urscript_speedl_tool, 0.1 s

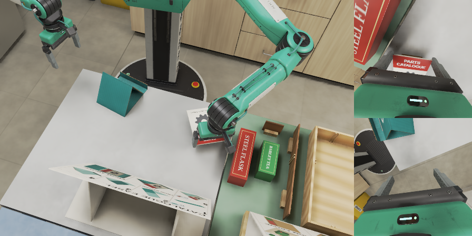R -349 883 851, 8 100 -5, -49 0 -87, 110. L 165 1010 584, -4 99 11, -98 -2 -20, 104. Base. Camera 1053, 4 83 56, 100 -5 0

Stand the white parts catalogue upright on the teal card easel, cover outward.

speedl(in_tool([0.000, 0.000, 0.000, 0.00, 0.00, 0.00]), a=5) # right
rq_move(0) # right
speedl(in_tool([-0.009, -0.002, -0.093, 0.00, 0.00, 0.00]), a=5) # left
rq_move(40) # left
set_base([0.000, 0.000, 0.00])
